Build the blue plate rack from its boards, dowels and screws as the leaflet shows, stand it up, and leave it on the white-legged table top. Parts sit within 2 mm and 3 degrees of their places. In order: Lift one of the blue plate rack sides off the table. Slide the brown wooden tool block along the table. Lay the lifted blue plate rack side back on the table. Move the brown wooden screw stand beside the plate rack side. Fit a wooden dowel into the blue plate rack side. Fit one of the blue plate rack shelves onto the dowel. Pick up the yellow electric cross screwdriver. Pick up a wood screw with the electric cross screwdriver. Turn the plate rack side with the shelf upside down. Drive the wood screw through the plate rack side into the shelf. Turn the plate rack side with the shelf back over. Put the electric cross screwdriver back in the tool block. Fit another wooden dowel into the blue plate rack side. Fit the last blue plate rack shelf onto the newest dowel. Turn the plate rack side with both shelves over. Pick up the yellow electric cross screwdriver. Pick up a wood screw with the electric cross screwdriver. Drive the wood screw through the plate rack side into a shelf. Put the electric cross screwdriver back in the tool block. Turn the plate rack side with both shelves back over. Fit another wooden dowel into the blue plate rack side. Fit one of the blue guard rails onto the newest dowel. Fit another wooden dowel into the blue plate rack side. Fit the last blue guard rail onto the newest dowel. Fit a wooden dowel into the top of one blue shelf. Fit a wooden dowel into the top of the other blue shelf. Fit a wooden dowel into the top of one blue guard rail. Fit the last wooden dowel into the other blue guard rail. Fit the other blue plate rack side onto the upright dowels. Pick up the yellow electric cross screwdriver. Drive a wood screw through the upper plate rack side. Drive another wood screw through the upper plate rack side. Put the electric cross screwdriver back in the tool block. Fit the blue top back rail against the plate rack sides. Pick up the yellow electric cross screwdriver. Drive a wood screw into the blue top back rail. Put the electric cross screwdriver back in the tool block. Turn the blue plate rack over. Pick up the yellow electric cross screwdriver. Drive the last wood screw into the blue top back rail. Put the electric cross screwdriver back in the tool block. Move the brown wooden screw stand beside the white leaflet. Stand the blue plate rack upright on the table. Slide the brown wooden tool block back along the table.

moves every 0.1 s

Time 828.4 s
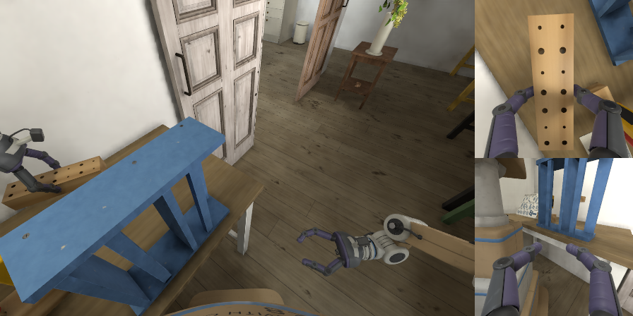C548 R548641290400499496496497600039t500473646i500528646e615590263 L383604324518598510547500412053t500535645i500466646e369525264

L453525469500489501500
L454524469500490501500
L453523468500489501500
L453523469500489500500
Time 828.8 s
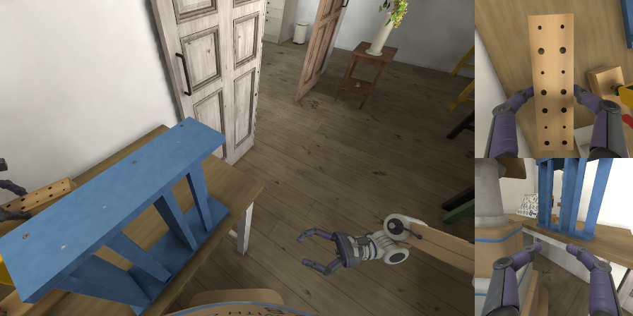C548 R548641290400499496496497600039t500473646i500528646e615590264 L362616311516598513560500420053t500535645i500466646e362533251

L454523469500489500500
L455523470500489501500
L454523470500489501500
L454522470500490501500
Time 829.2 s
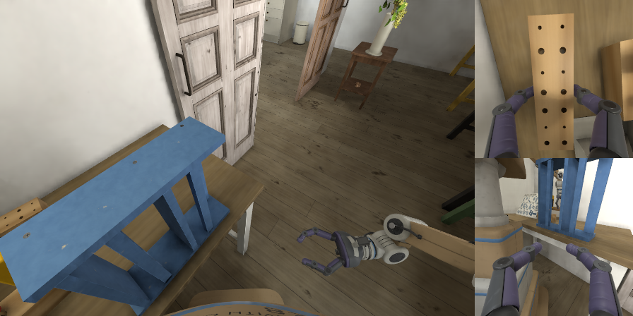C548 R548641291400499496496497600039t500473646i500528646e615590264 L339628297514598515574500433053t500535645i500466646e361538246

L460519473501491501500
L469514479501493501500
L483507488500496501500
L495500496
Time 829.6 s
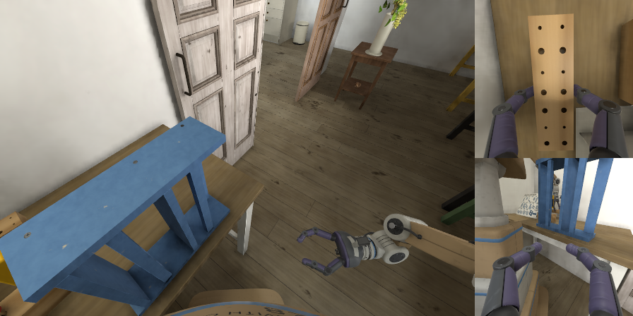C548 R548641291400499496496497600039t500473646i500528646e616590264 L327634290513598517579500439053t500535645i500466646e361542248

hold
hold
hold
hold
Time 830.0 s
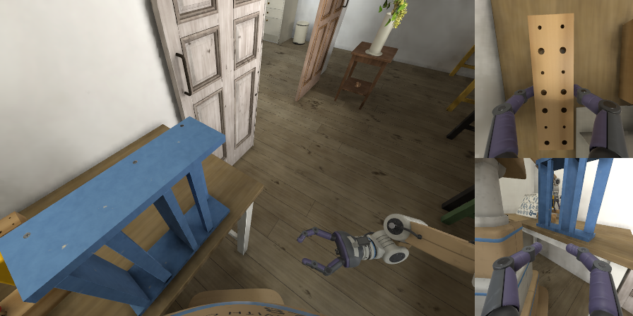C548 R548641291400499496496497600039t500473646i500528646e615590264 L327634290512598517579500439053t500535645i500466646e361542248

L503497500
hold
hold
hold
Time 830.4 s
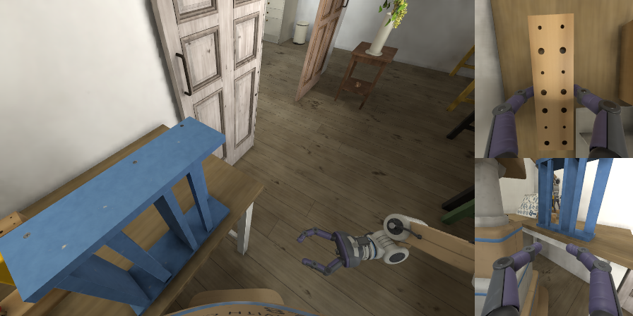C548 R548641291400499496496497600039t500473646i500528646e615590264 L328634290512598517579500439053t500535645i500466646e361542248

B499501500
B494505500
B488510500
L500497497 B482515499
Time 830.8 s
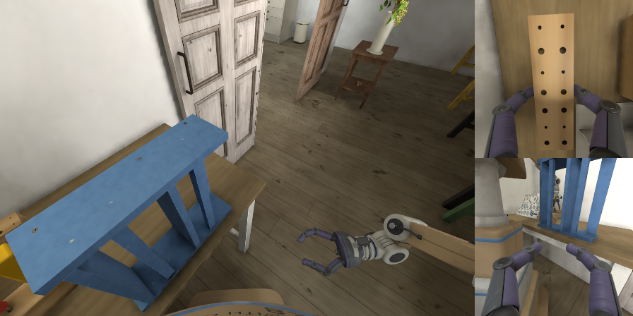C548 R548641290400499496496497600039t500473646i500528646e616590264 L327634290512598516579500439053t500535645i500466646e361542248

B477519499
B471523500
B466528500
B461532499
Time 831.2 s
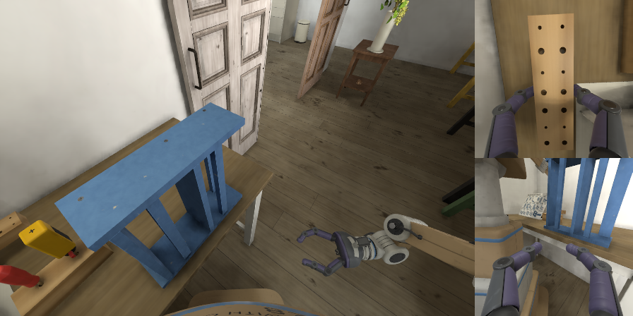C548 R548641290400499496496497600039t500473646i500528646e615590263 L327634290512598517579500439053t500535645i500466646e361542247

B458534499
B456536499
B453538499
B451539499
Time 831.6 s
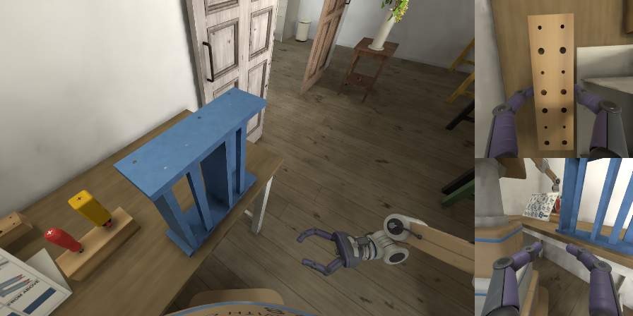C548 R548641290400499496496497600039t500473646i500528646e617590266 L327634290512598517579500439053t500535645i500466646e363542251

B452539500
B453539500
B455537499
B457535499
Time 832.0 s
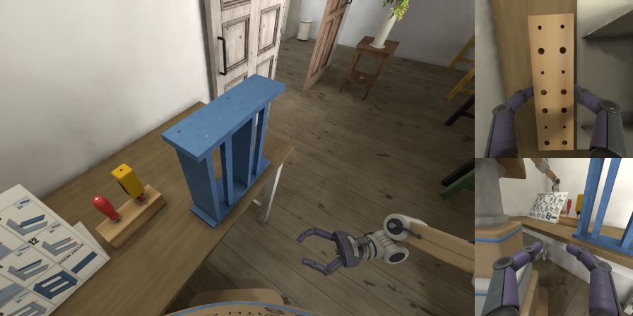C548 R548641291400499496496497600039t500473646i500528646e616590264 L328634291512598517579500439053t500535645i500466646e362542249

B459533499
B464530499
B469526499
B473522500
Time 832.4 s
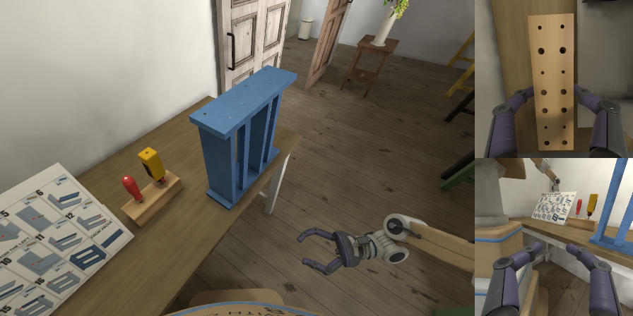C548 R548641291400499496496497600039t500473646i500528646e617589266 L328634291512598517579500439053t500535645i500466646e363542250

B479517500
B486512500
B491507500
hold
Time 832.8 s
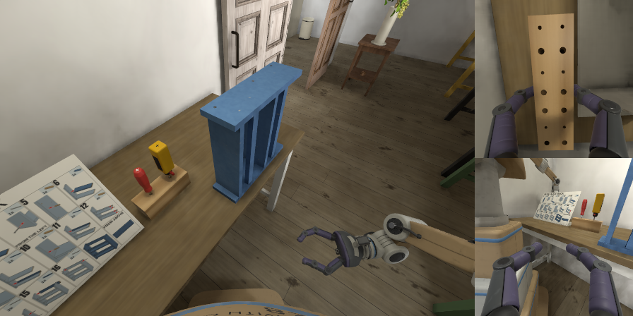C548 R548641291400499496496497600039t500473646i500528646e616589265 L328634291512598517579500439053t500535645i500466646e362542249

hold
hold
hold
hold
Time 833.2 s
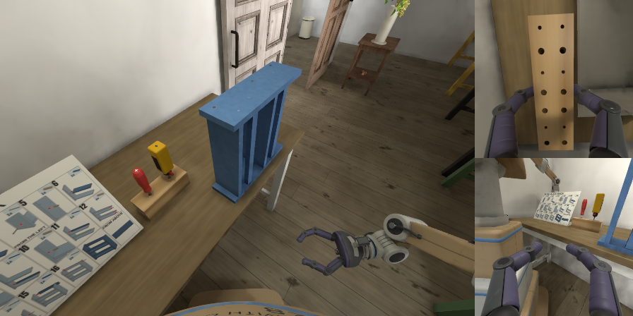C548 R548641290400499496496497600039t500473646i500528646e615590264 L328634290512598517579500439053t500535645i500466646e361542248

hold
hold
L499507498
L497517497
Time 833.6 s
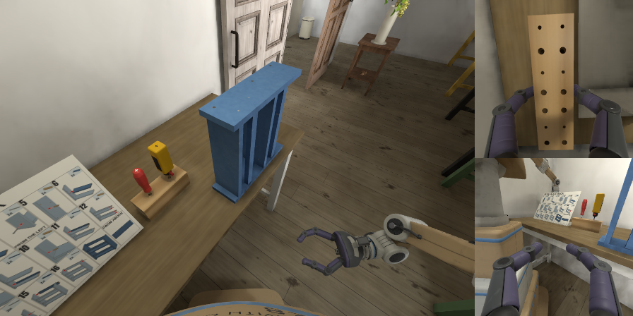C548 R548641291400499496496497600039t500473646i500528646e615590264 L327637290512598516579500439053t500535645i500466646e361543249

L497521497501500501500
L497520497
L499519497
L500516499
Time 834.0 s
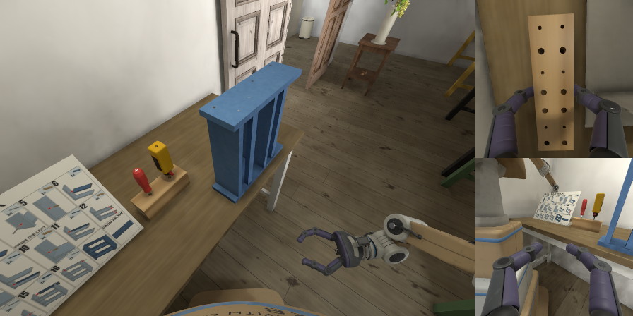C548 R548641290400499496496497600039t500473646i500528646e615590264 L326647289512598517579501439053t500535645i500466646e363549252

L501512499
L501507499
L501502499
Lt500460484i500556470
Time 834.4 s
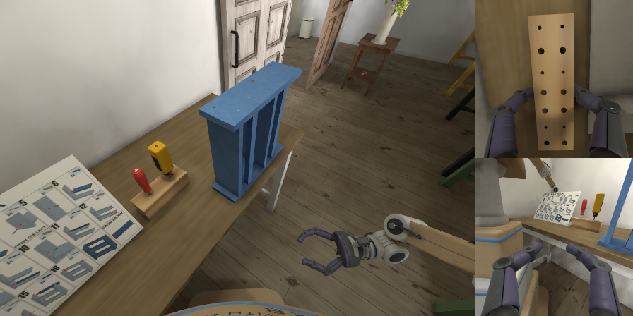C548 R548641291400499496496497600039t500473646i500528646e615590264 L326651290512598517579501439053t500535645i500466646e364553253

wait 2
L501499499t500479495i500532490
Lt500500499i500501500
Lt500502500i500498500
Lt500504500i500497500
Lt500507500i500493500
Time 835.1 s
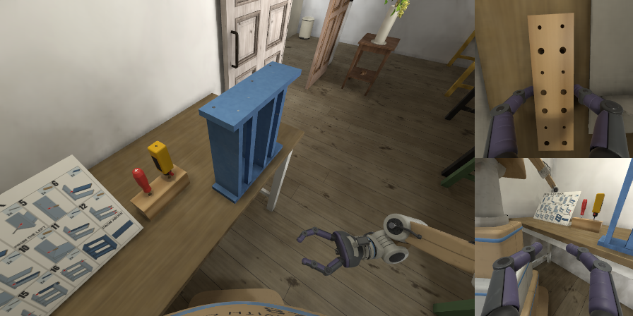C548 R548641291400499496496497600039t500473646i500528646e615590264 L326651290512598517579501439058t500537645i500463646e364553253

Lt500508500i500492500
Lt500504501i500495500
hold
hold
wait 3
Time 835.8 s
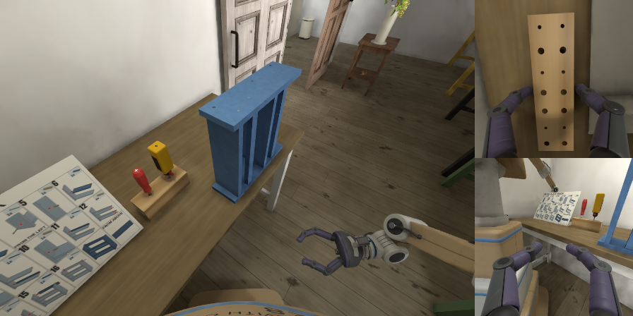C548 R548641291400499496496497600039t500473646i500528646e615590264 L326651290512598517579501439071t500544646i500456646e364553253

L500498498
hold
hold
hold
L501484500
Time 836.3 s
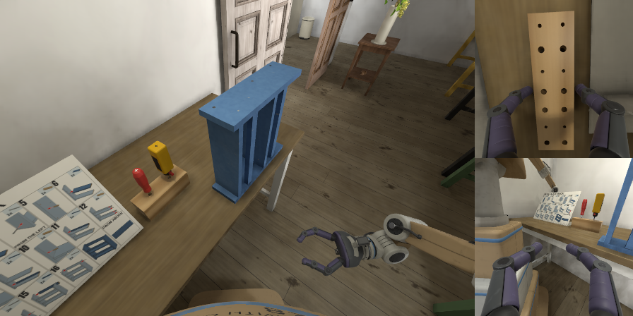C548 R548641291400499496496497600039t500473646i500528646e615590264 L325651289512598517579501439071t500544646i500456646e364553253

L501471500
L502467498
L502469498
L502480498
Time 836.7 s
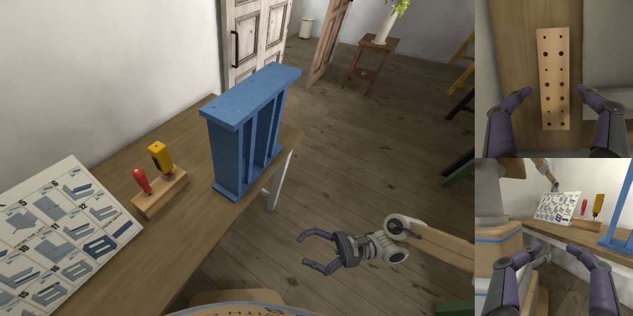C548 R548641291400499496496497600039t500473646i500528646e615590264 L325639289511598518579502439071t500544646i500456646e361545249

L502492499
hold
hold
hold
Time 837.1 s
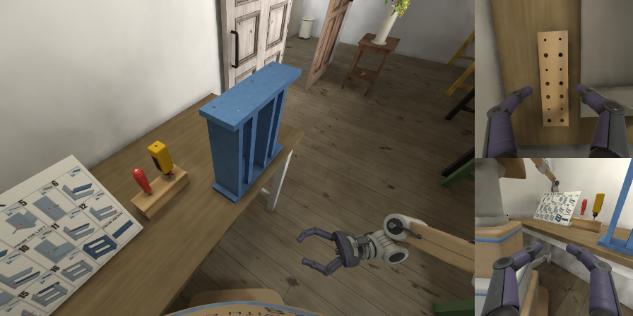C548 R548641291400499496496497600039t500473646i500528646e615590264 L325637289511598517579502439071t500544646i500456646e361544249

B503498500
B509493500
B515488500
B521483500
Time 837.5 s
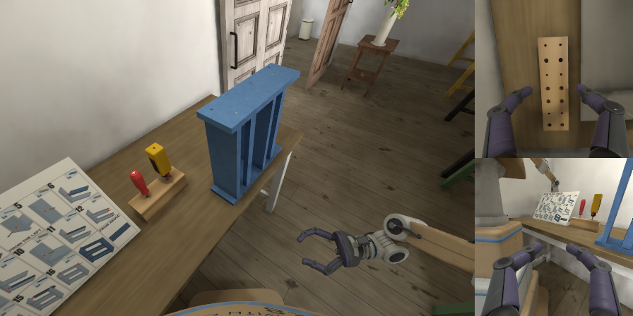C548 R548641291400499496496497600039t500473646i500528646e616590265 L326637290512598518579501439071t500544646i500456646e362544250

B526478500
B532473500
B537471499
B541468499
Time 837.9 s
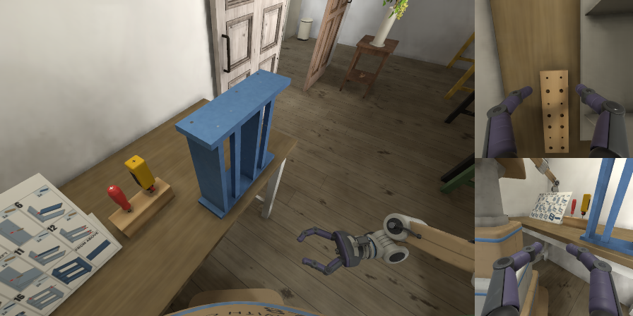C548 R548641291400499496496497600039t500473646i500528646e615590265 L326637290512598518579502439071t500544646i500456646e361544250

B544464500
B546462500
B549460499
B549460499
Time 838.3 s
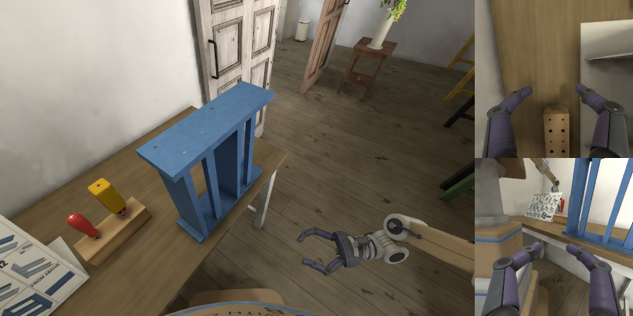C548 R548641291400499496496497600039t500473646i500528646e615590264 L326637290512598517579501439071t500544646i500456646e362544249

B549460500
B548461500
B547462499
B544464499
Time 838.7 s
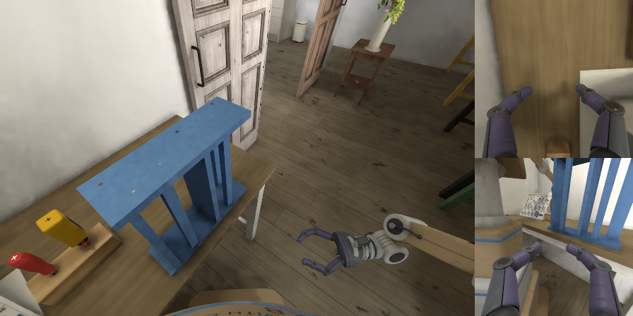C548 R548641290400499496496497600039t500473646i500528646e615590264 L325637289512598517579501439071t500544646i500456646e361544249

B541467500
B538470500
B533474499
B527478499
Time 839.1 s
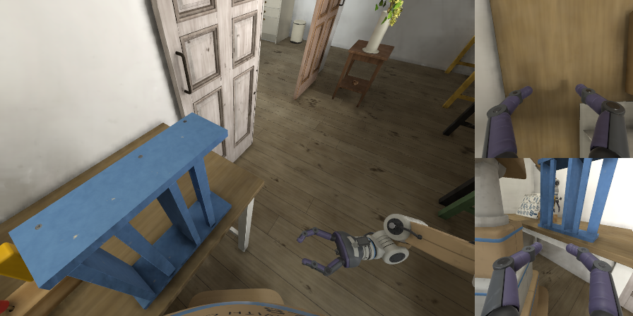C548 R548641290400499496496497600039t500473646i500528646e615589263 L325637289511598517579502439071t500544646i500456646e361544248

B522481500
B516487500
B510492500
hold
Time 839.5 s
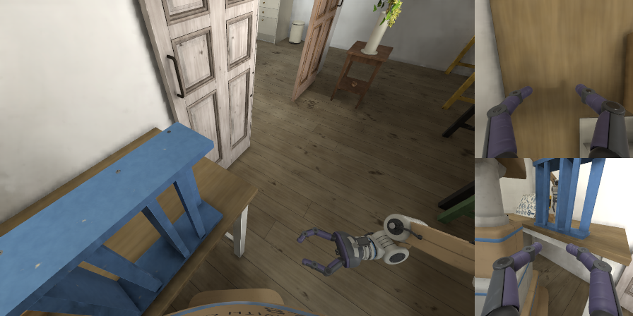C548 R548641290400499496496497600039t500473646i500528646e615590263 L325637289511598517579502439071t500544646i500456646e361544248

hold
R501499498500501499500t500498500i500501500 L503498500500499499500t500501500i500499500
R510502499499504495500t500486500i500513500 L514493508499493494500t500513500i500487500
R522505498498507491500t500475500i500525500 L527486516498486489500t500526500i500475500
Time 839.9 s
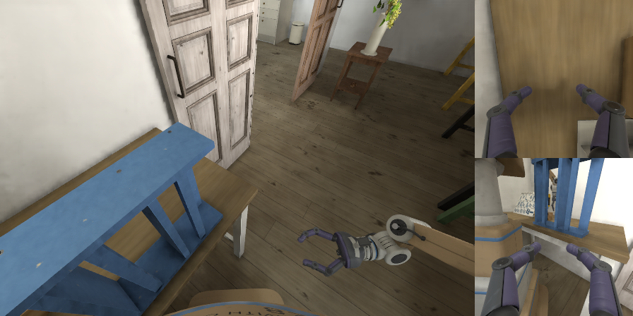C548 R550642291400503498498497600046t500468646i500531647e617590261 L328636291515597517582498443078t500548646i500453647e362544250

R532508497497511487500t500467500i500534500 L537478522497481485500i500475500
R537510496497513484500t500471500i500533500 L542472526497479482500t500512500
R540511496497514482500t500482500 L542468527498479480500t500507499
R539511497497515483500t500490499 L540464528499481480500
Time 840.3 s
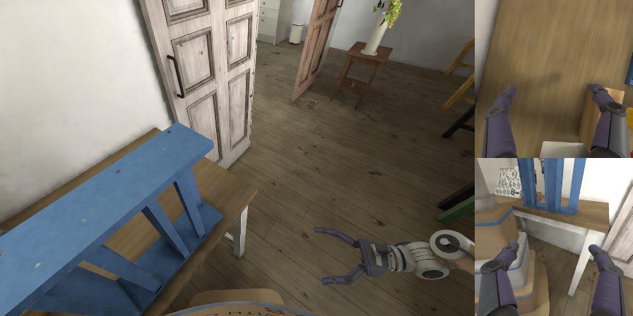C548 R564647290404526515515501599122t500431647i500570647e626587241 L344625302533592521592474470126t500571646i500428647e363541255

R534509497497514485500 L537461528500484481500t500502500
R527506498498511488500 L535459527501487482500e502487502
R516503499499506494500 L531457528504490484500t500499500
R505501499500502498500 L527455529507493486500
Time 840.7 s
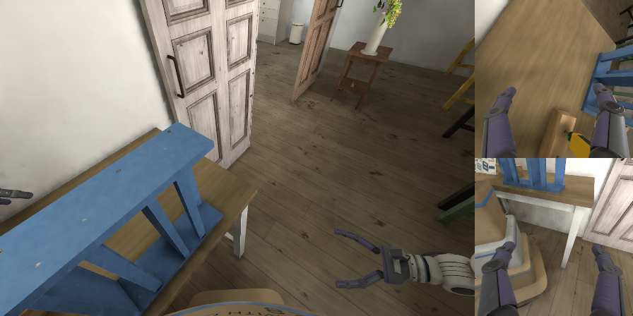C548 R576650289414542528530500595126t500427646i500572647e630582229 L359607315550581531587451488126t500573646i500428647e363536256

L525455529509497487500
L526454527510499488500
L527452524512502490500
L529451520513506492500
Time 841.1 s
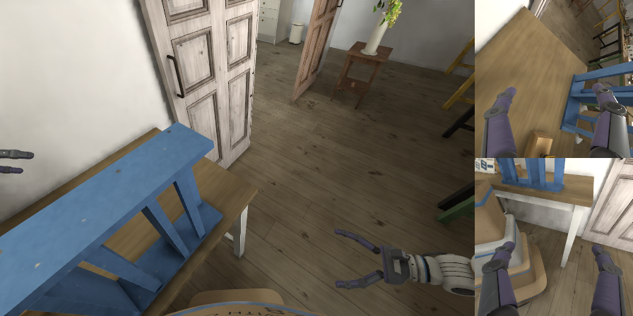C548 R576651289414542528531500595126t500427646i500572647e630582228 L370588327562566543578440481126t500573646i500428647e363533255

L533452516513509494500
R501499499 L537454514513512496500
L541457510513514497500
L545460508513516499500
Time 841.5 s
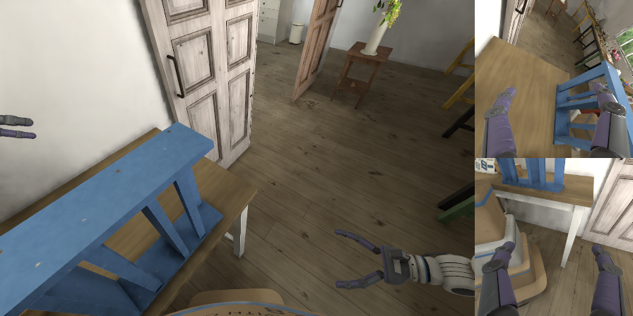C548 R576651289414542528531500595126t500427646i500572647e630582229 L386567334573554543568441457126t500573646i500428647e364530256

L547465507514517501500
L551469508515519503500
L554475507515520504500e508493515
L557480505514520504500e508493515
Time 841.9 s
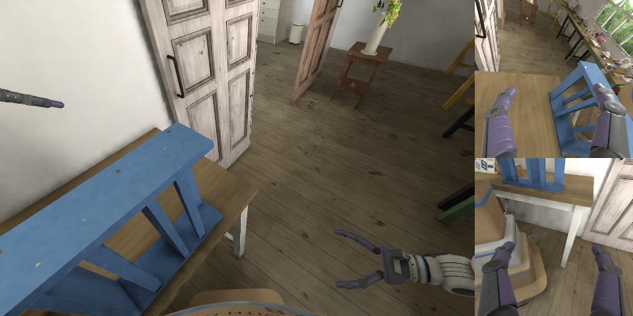C548 R576651289414542528531500595126t500427646i500572647e630582229 L408554337581549532555456429126t500573646i500428647e366528261

L559485500513520504500
L559490496512520504500
L559495492512520503500
L558499489510519502500
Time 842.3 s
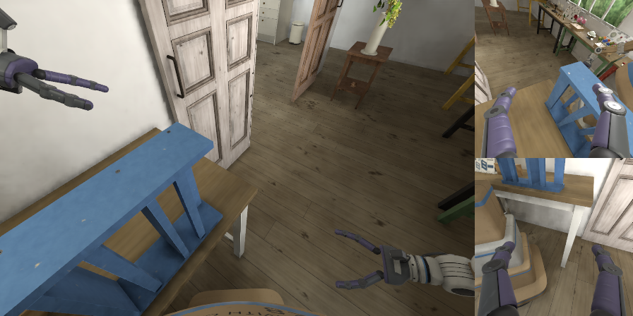C548 R576651289414542528531500595126t500427646i500572647e630582229 L431550337585550518535472411126t500573646i500428647e371526269

L558502485509520502500
L557504481509520501500
L556506476509520500500e514503518
L552507473508519499500
